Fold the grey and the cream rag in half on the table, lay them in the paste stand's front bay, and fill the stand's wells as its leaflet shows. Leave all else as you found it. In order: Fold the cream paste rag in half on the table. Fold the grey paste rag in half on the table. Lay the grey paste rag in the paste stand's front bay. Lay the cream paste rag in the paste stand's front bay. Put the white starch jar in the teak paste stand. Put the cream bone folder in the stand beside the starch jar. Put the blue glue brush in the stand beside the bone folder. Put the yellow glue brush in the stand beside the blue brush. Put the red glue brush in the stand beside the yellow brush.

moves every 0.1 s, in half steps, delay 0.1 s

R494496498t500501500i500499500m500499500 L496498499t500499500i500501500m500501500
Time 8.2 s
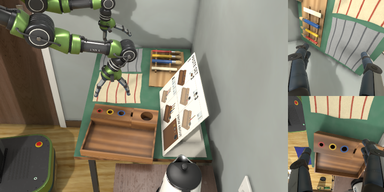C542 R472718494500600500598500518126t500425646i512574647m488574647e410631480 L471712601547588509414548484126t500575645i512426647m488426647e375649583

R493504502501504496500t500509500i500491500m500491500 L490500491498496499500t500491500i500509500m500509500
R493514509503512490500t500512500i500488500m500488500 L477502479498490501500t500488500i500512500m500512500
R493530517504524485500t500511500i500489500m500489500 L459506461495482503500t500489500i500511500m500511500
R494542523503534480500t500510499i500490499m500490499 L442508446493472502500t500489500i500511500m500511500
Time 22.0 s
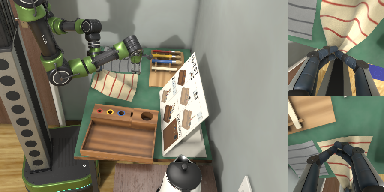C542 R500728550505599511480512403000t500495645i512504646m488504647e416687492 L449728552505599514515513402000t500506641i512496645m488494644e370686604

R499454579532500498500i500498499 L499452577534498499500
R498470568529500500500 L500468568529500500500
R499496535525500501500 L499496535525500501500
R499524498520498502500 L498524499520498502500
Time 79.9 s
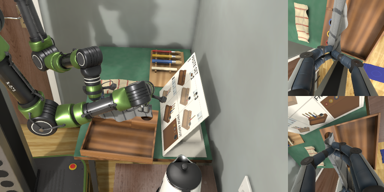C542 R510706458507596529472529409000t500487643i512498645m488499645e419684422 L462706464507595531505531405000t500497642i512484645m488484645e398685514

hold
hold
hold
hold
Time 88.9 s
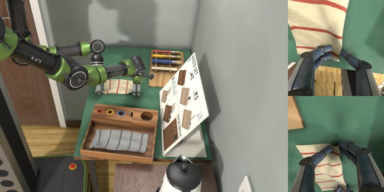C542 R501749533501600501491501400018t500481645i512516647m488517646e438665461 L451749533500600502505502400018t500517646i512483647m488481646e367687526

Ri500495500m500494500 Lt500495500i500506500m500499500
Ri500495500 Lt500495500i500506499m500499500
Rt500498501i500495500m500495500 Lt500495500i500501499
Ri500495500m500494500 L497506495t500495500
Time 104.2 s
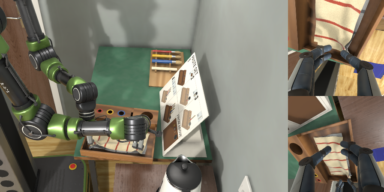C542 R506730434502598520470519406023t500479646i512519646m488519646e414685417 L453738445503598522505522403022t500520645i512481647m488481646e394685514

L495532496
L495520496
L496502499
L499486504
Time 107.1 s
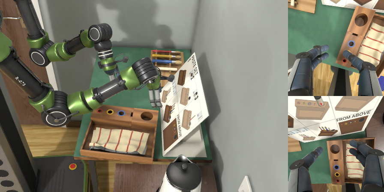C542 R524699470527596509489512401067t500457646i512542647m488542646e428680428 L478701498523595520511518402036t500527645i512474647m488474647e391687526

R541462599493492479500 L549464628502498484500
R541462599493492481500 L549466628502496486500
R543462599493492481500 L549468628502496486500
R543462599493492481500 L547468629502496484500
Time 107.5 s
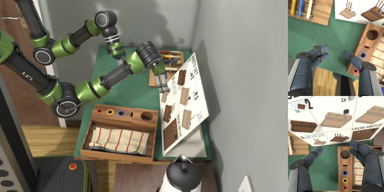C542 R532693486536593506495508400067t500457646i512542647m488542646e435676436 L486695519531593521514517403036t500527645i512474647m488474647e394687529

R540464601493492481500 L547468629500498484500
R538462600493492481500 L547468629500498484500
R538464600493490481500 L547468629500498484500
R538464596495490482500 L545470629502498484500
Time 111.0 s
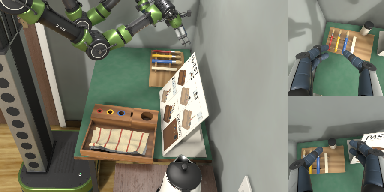C542 R560681558555583497496500400067t500457646i512542647m488542646e455661506 L521685606549585517510514402036t500527645i512474647m488474647e424683595

B506524494
B503513496
hold
hold
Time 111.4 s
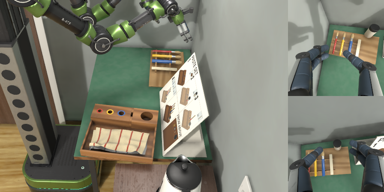C542 R564681568555583496494499400067t500457646i512542647m488542646e457661515 L526685616550585516508514401036t500527645i512474647m488474647e428683605

hold
hold
hold
hold
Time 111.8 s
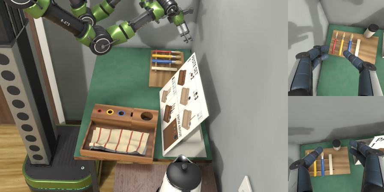C542 R563681566555584496494500400067t500457646i512542647m488542646e457661515 L526684615550585517508515401036t500527645i512474647m488474647e428683605

hold
hold
hold
hold
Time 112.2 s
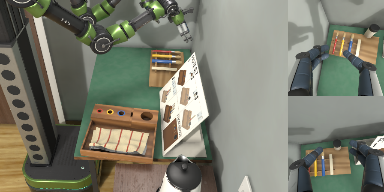C542 R563681567555584496494500400067t500457646i512542647m488542646e457661515 L526685616550585516508514401036t500527645i512474647m488474647e428683605

hold
hold
hold
R497504497e502504501 L499504498e502506501
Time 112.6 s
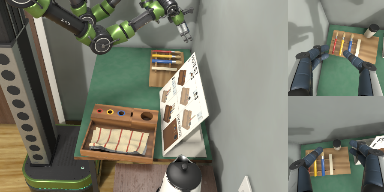C542 R563681567555584496494500400067t500457646i512542647m488542646e457661515 L526684616550585516508514401036t500527645i512474647m488474647e428683605

R497516497e502516501 L497516497e502516501
R497532497e502532501 L497532497e502532501
R499548498e502544501 L497546497e500546500
R499562498e500552500 L499560498e498554499
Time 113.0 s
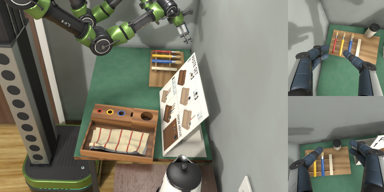C542 R563684567555583496494500400067t500457646i512542647m488542646e457663515 L526687616550585516508514401036t500527645i512474647m488474647e428685605

R499564498e500554500 L499564498e498556499
R499560498e500554500 L499560498e500556500
R497554497e502554501 L496554499e502556501
R497552497e502554501 L496552499e504556501
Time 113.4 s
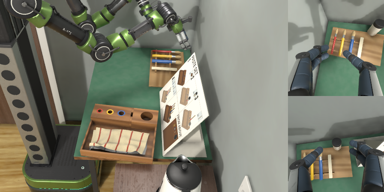C542 R563693567555584496494500400067t500457646i512542647m488542646e457672515 L526696616550585516508514401036t500527645i512474647m488474647e427694605

R497556497e502554501 L496554499e502556501
R498556499e502554501 L499554498e502554501
R498554499e502552501 L499554498e504554501
R496552499e502552501 L499552498e504554501
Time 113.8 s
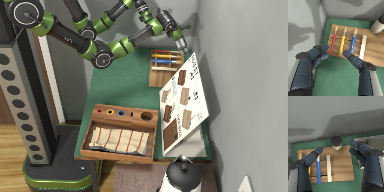C542 R563703567555583496494500400067t500457646i512542647m488542646e457681515 L526706616550585516508514401036t500527645i512474647m488474647e427703605

R497550497e502552501 L499550498e504554501
R497550497e502552501 L499550498e504554501
R499548498e504552501 L499548498e506554502
R499540498e506550502 L498540499e510552503
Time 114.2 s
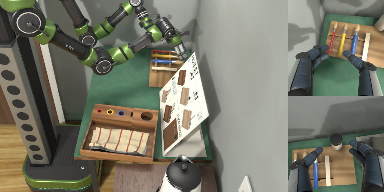C542 R563712567555584496494500400067t500457646i512542647m488542646e457690515 L526715616550585516508514401036t500527645i512474647m488474647e427712605

R499526498e506536502 L498526499e508538502
hold
L497504497
hold
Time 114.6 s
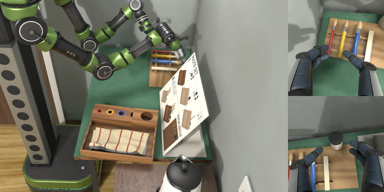C542 R563717567555584496494500400067t500457646i512542647m488542646e457697515 L526720616550585516508514401036t500527645i512474647m488474647e428719605

hold
hold
hold
R509516498
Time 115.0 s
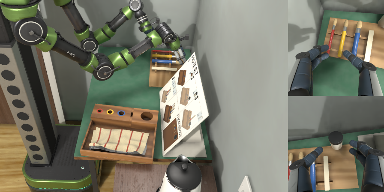C542 R563717567555583496494500400067t500457646i512542647m488542646e457697515 L526721616550585516508514401036t500527645i512474647m488474647e428719605

R521532498501500502500
R535552495
R543562493501500504500
R540562492
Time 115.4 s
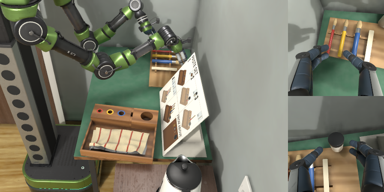C542 R567723567554584496494500400067t500457646i512542647m488542646e459696515 L526721616550585516508514401036t500527645i512474647m488474647e428719605

R535552493
R526544497
R519534497
R511522497
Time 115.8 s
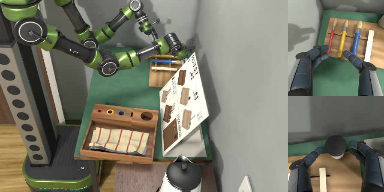C542 R573732566553585496494500400067t500457646i512542647m488542646e463691516 L526721616550585516508514401036t500527645i512474647m488474647e428719605

hold
R501502498
R499500498t500504500i500496500m500496500
Rt500505500i500495500m500495500
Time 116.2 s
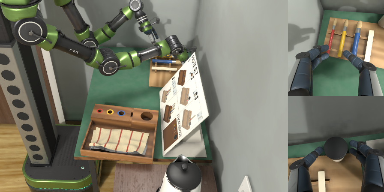C542 R575734566553585497494500400067t500457646i512542647m488542646e464690516 L526721616550585516508514401036t500527645i512474647m488474647e428719605

Ri500495500m500495500
Rt500505500i500495500m500495500
Rt500505500i500495500m500495500
Rt500505500i500495500m500495500
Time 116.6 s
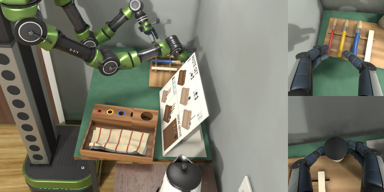C542 R575734566553585497494500400056t500463646i512536647m488536646e464690516 L526721616550585516508514401036t500527645i512474647m488474647e428719605

Rt500499500i500495500m500495500
Rt500503500i500498500m500498500
Rt500510498i500494499m500494499
Rt500517496i500490498m500491498
Rt500518495i500488497m500488497
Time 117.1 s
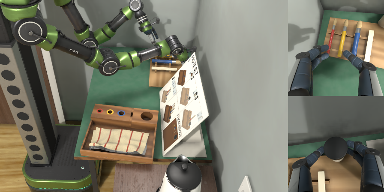C542 R575734566553585497494500400052t500464646i512534647m488534647e464690516 L526721616550585516508514401036t500527645i512474647m488474647e428719605

Rt500518495i500487497m500487497
Rt500517496i500486497m500486497
hold
hold
R497474497
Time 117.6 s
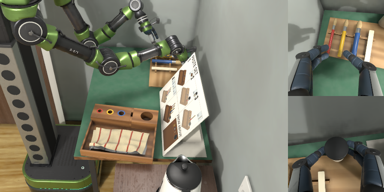C542 R575734566553585497494500400050t500467645i512534646m488534646e464690516 L526721616550585516508514401036t500527645i512474647m488474647e428719605

R493450496500498500500
R477426492501498498500
R453414483501496496500
R427410471502496492500
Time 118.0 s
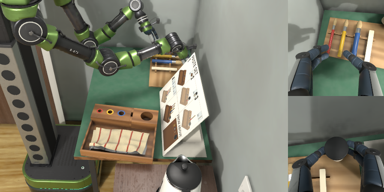C542 R574729566553585497494500400050t500467645i512534646m488534646e464691515 L526721616550585516508514401036t500527645i512474647m488474647e428719605

R407412461503494490500
R395418452503494490500
R390426442503494490500
R388436431501494490500
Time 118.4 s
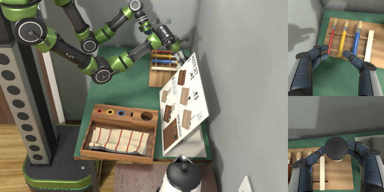C542 R563716562557582499497501400050t500467645i512534646m488534646e455701511 L526721616550585516508514401036t500527645i512474647m488474647e428719605

R390446419501494490500
R395454408501494490500
R402462398501494490500
R411472388501494490500
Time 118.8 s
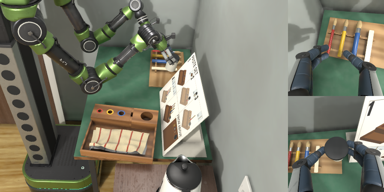C542 R544705549562578503501503400050t500467645i512534646m488534646e443711504 L526721616550585516508514401036t500527645i512474647m488474647e428719605

R419482380500494492500
R427490374498494491500
R434496371498494491500
R442502367499494489500
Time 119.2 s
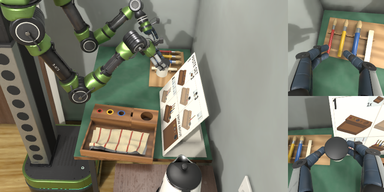C542 R531701531566575506505503400050t500467645i512534646m488534646e431717495 L526721616550585516508514401036t500527645i512474647m488474647e428719605

R446508366499496489500
R449516365499496489500
R450522366498496491500
R454530367499496489500
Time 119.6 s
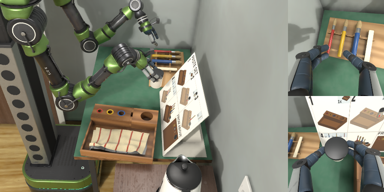C542 R522702509570571507508502400050t500467645i512534646m488534646e420721487 L526721616550585516508514401036t500527645i512474647m488474647e428719605

R455538371499496489500
R459550379499496489500
R462556392498496491500
R472558422
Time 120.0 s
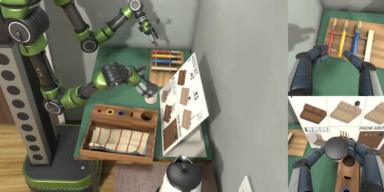C542 R516707491574567509511502401050t500467645i512534646m488534646e409723484 L526721616550585516508514401036t500527645i512474647m488474647e428719605

R482554453
R491538479
hold
hold
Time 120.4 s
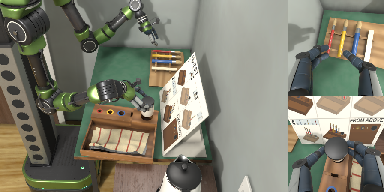C542 R512717478576564510512501401050t500467645i512534646m488534646e402724485 L526721616550585516508515401036t500527645i512474647m488474647e428719605

Rt500515497i500485497
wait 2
R498500501
R497504503
R497510503498502499500
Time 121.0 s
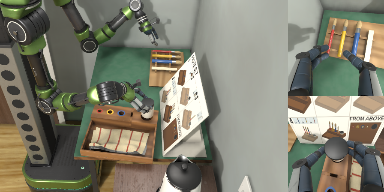C542 R512718478576565510512500401050t500466645i512534646m488534646e402724485 L526721616550585516508515401036t500527645i512474647m488474647e428719605

R495512503
R496512501
R496512501
R498514499
